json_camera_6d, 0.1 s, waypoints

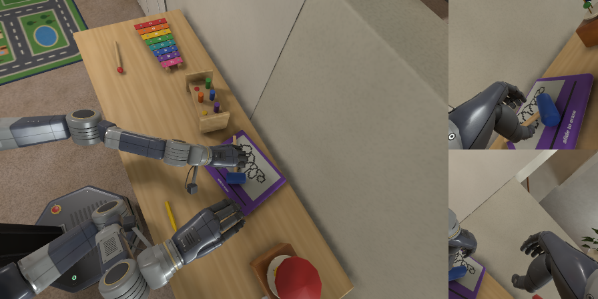R 0 155 504, 56 0 83, 60 -69 -40, 52, tips 15 13 124, 21 80 126, 4 80 125, -13 81 121, -28 83 110. L 32 57 754, 28 23 93, -96 12 25, 50, tips 14 -13 124, 21 -78 126, 4 -78 125, -12 -78 122, -27 -80 109. Camera 797, 12 -37 -92
{"right": {"position": [0.000, 0.155, 0.504], "rotation": [-0.571, -0.724, 0.388, 0.601, -0.690, -0.404], "gripper": 0.052, "thumb": [0.015, 0.013, 0.124], "index": [0.021, 0.080, 0.126], "middle": [0.004, 0.080, 0.125], "ring": [-0.013, 0.081, 0.121], "little": [-0.028, 0.083, 0.110]}, "left": {"position": [0.032, 0.057, 0.754], "rotation": [0.057, 0.966, -0.252, -0.960, 0.122, 0.253], "gripper": 0.050, "thumb": [0.014, -0.013, 0.124], "index": [0.021, -0.078, 0.126], "middle": [0.004, -0.078, 0.125], "ring": [-0.012, -0.078, 0.122], "little": [-0.027, -0.080, 0.109]}}

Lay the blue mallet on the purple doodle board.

{"right": {"position": [-0.001, 0.155, 0.504], "rotation": [-0.578, -0.718, 0.388, 0.595, -0.696, -0.402], "gripper": 0.052, "thumb": [0.015, 0.013, 0.124], "index": [0.021, 0.080, 0.126], "middle": [0.004, 0.081, 0.125], "ring": [-0.013, 0.080, 0.121], "little": [-0.027, 0.083, 0.110]}, "left": {"position": [0.013, 0.038, 0.704], "rotation": [0.056, 0.966, -0.253, -0.960, 0.122, 0.251], "gripper": 0.048, "thumb": [0.015, -0.015, 0.124], "index": [0.021, -0.078, 0.126], "middle": [0.004, -0.079, 0.126], "ring": [-0.012, -0.078, 0.122], "little": [-0.027, -0.080, 0.109]}}
